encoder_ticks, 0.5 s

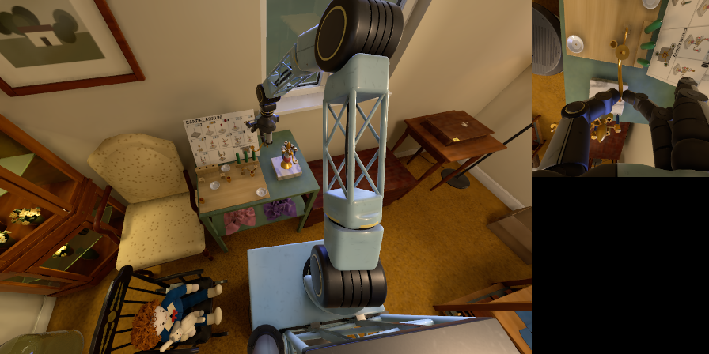R joints 6 38 19 99 -12 43 2, 748 107 1034, 3 6 -100, 96 26 4, 1, tips 0 -13 175, 30 103 173, 0 12 177, -30 99 175. Torso joints 600. Base. Head -7 54. Camera 12 194 1741, 58 -7 -81, -13 -99 0
2119,2486,2262,3175,1908,2533,2073,1,0,-13,175,30,103,173,0,12,177,-30,99,175,600,0,0,2048,1965,2668

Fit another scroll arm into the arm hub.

2120,2453,2167,3182,1985,2522,2347,0,0,8,165,30,108,169,0,-19,161,-30,98,175,600,0,0,2048,1965,2668
